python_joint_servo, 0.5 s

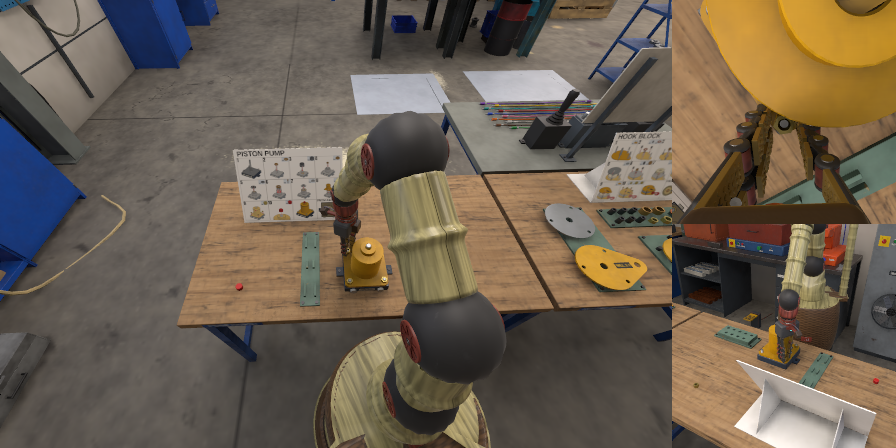R joints 9 11 40 97 -4 36 133, 510 -89 909, -6 -3 -100, -65 76 2, 25. Torso joints 252. Base. Camera 48 161 1736, 56 -25 -79, -40 -92 0
arm.servo_j([0.165, 0.185, 0.693, 1.693, -0.064, 0.624, 2.327])
arm.gripper.move(0.025)
torso.move(0.252)
base.move(0.000, 0.000, 0.000)

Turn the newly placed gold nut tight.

arm.servo_j([0.166, 0.195, 0.676, 1.703, -0.061, 0.622, 1.173])
arm.gripper.move(0.024)
